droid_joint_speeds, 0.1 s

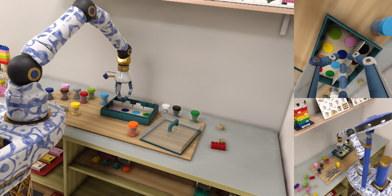R joints 13 47 -2 85 2 48 -19, 581 -128 98, 0 0 -100, 100 7 0, 24, tips 0 -20 146, 17 10 147, -18 10 147. Torso joints 577. Base. Camera -629 -697 625, 88 31 -36, 36 -93 10

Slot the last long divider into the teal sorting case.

[-0.36, -0.37, 0.00, 0.72, 0.00, -0.35, 0.34, 0.93, 0.000, -0.043, 0.038, 0.082, 0.045, 0.058, -0.072, 0.044, 0.058, 0.000, 0.000, 0.000, 0.00]
